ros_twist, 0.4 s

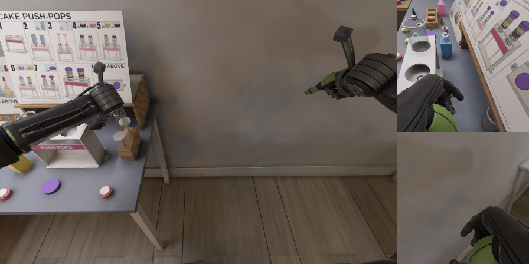R 518 -453 1048, 57 20 -80, 32 -95 0, 26, tips 15 18 124, 15 75 126, 6 43 74, -10 40 66, -21 39 59. L 647 215 927, 59 -17 -79, -6 -98 17, 40, tips 15 -9 124, 15 -84 125, 6 -44 74, -10 -40 66, -21 -39 59. Base. Head -10 48. Camera 100 -15 1397, 65 -12 -75, -17 -98 0

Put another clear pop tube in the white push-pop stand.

right_twist: {linear: {x: 0.001, y: 0.000, z: -0.001}, angular: {x: 0.00, y: 0.00, z: 0.00}}
right_gripper: {position: 0.026}
right_thumb: {thumb_x: 0.000, thumb_y: 0.000, thumb_z: 0.000}
right_index: {index_x: 0.000, index_y: 0.000, index_z: 0.000}
right_middle: {middle_x: 0.000, middle_y: 0.000, middle_z: 0.000}
right_ring: {ring_x: 0.000, ring_y: 0.000, ring_z: 0.000}
right_little: {little_x: 0.000, little_y: 0.000, little_z: 0.000}
left_twist: {linear: {x: 0.066, y: -0.003, z: -0.062}, angular: {x: 0.00, y: 0.00, z: 0.00}}
left_gripper: {position: 0.039}
left_thumb: {thumb_x: 0.000, thumb_y: 0.000, thumb_z: 0.000}
left_index: {index_x: 0.000, index_y: 0.000, index_z: 0.000}
left_middle: {middle_x: 0.000, middle_y: 0.000, middle_z: 0.000}
left_ring: {ring_x: 0.000, ring_y: 0.000, ring_z: 0.000}
left_little: {little_x: 0.000, little_y: 0.000, little_z: 0.000}
cmd_vel: {linear: {x: 0.000, y: 0.000}, angular: {z: 0.000}}
head: {pan: 0.00, tilt: 0.00}
